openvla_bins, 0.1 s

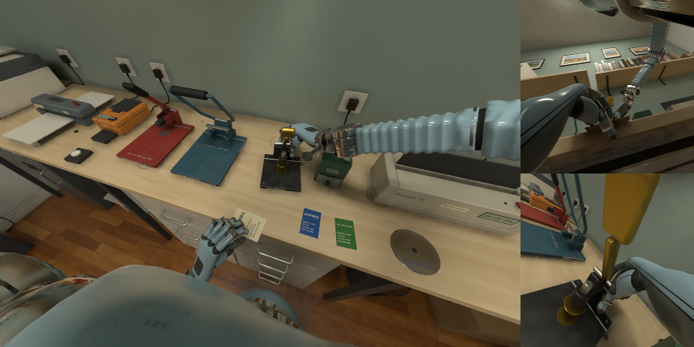R 106 -89 634, -15 60 79, -38 -77 51, 36, tips 17 63 127, 25 120 127, 7 110 128, -11 107 122, -28 109 106. L -54 178 501, 76 -25 60, -12 85 51, 26, tips 16 -64 127, 25 -106 127, 6 -107 127, -11 -108 122, -28 -111 106. Head 19 51. Camera 1361, 0 -63 -77

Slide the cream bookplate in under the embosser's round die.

128 128 128 128 128 128 50 128 128 128 128 128 128 128 128 128 128 128 128 128 128 128 128 127 128 129 129 128 43 128 128 128 128 129 128 128 128 128 128 128 128 128 128 128 128 128
